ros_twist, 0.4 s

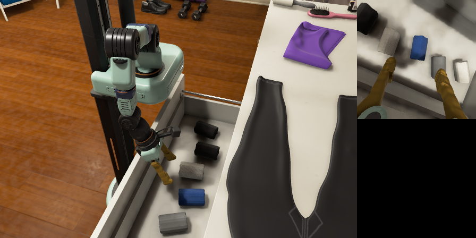R 207 -217 156, 44 5 -90, 23 -97 6, 80. Camera 427 -748 932, -23 67 -70, 95 32 -1

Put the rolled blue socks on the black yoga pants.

twist: {linear: {x: 0.066, y: 0.006, z: -0.132}, angular: {x: -0.03, y: -0.01, z: 0.05}}
gripper: {position: 0.080}
